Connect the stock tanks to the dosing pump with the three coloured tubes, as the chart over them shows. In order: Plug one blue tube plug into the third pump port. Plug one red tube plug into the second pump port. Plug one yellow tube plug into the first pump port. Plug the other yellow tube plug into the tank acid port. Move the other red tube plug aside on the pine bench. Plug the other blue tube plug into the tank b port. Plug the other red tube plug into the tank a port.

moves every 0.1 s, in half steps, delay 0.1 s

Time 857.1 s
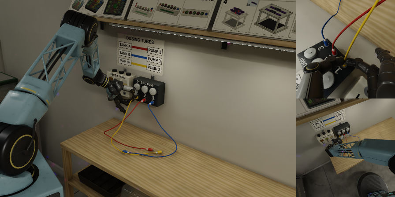C522 R487644610582555516444572542000t500486658i530595676m500509661r470595676e437535509

Rt500489500i500523486m500514499r500522487
R498500500t500487501m500517501r500516489
Rt500488501i500515489m500514502r500513490
Rt500494500m500506501
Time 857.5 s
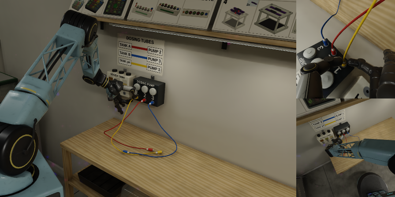C522 R487645611582555516444572541022t500476658i530617663m500521660r470617663e437534509

R498498498t500499499m500501500
R487492494t500501500
R473486487
R457482471505500505500
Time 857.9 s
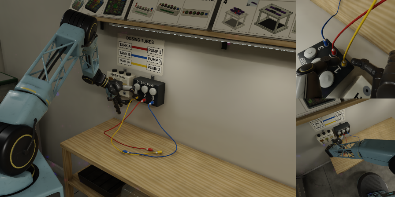C522 R485644610582555516444572541028t500473657i530624657m500524660r470625657e436533508

R449482454509500511500
R445486435512502518500e502436450
R449490419515506522500e509432439
R469498404519512526500
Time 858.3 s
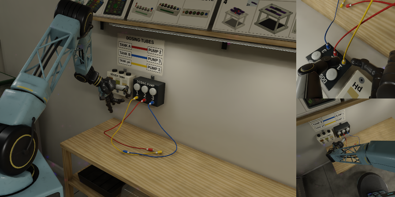C522 R474641599577561520438563547028t500474658i530625657m500524660r470625657e435519498

R491504392521518527500
R516508385521524527500
R533514381521530525500
R547520383521532523500
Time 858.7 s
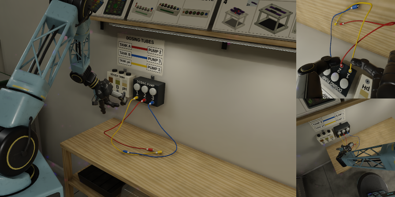C522 R473642575567571522436542564028t500474658i530625657m500524660r470625657e438506482

R558526386523532523500e532466435
R571534398527534523500e539476444
R580540407530534522500e542486457
R584548422528532518500e548500470
